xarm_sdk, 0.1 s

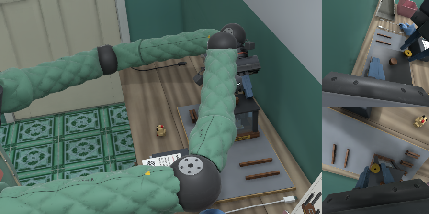R 801 188 921, 0 0 -100, -56 83 0, 34. L 899 250 917, 5 -77 -64, -100 -6 0, 0. Camera 518 -1003 1732, 6 84 -54, 99 -14 -9
right.set_servo_cartesian([800.8, 188.2, 921.4, -179.9, -0.1, -145.6])
right.set_gripper_position(260)
left.set_servo_cartesian([898.6, 250.4, 917.2, -179.9, -50.3, -86.6])
left.set_gripper_position(0)

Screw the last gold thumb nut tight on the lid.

right.set_servo_cartesian([800.1, 188.5, 920.6, -179.9, -0.1, -130.1])
left.set_servo_cartesian([898.5, 250.6, 915.2, -180.1, -50.1, -86.5])
left.set_gripper_position(2)
